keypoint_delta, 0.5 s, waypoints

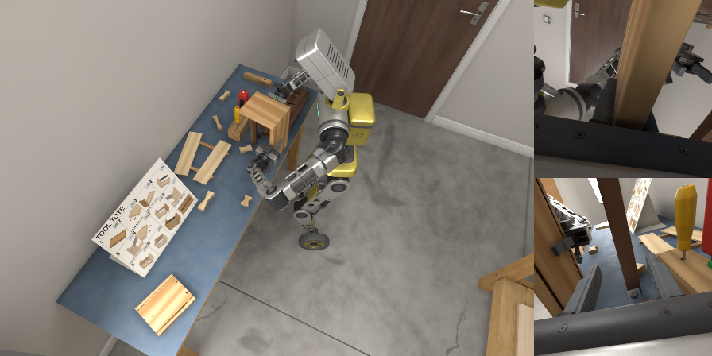R 31 1338 1225, -54 1 -84, -84 0 54, 56. L 91 1333 1038, 54 -3 84, -84 2 54, 18. Base. Camera 1473, 2 85 52, 100 -3 0

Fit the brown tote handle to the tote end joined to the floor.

R500500500 L502517500517496488486497508 B500500500
